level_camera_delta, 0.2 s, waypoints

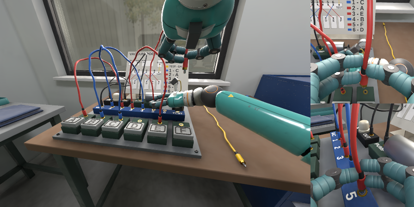R -14 172 425, -85 26 46, 48 3 88, 2, tips 0 -12 129, 12 4 131, -12 9 130. L 71 -5 277, 15 46 88, 98 3 -19, 3, tips 0 12 130, 12 -6 132, -12 -8 130. Base. Head 0 23. Camera 251, 0 39 92, 100 0 0

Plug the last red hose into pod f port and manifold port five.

R500502500500500500498t500510494i500491494m500492496 L500500500500500500497t500489493i500510493m500508495
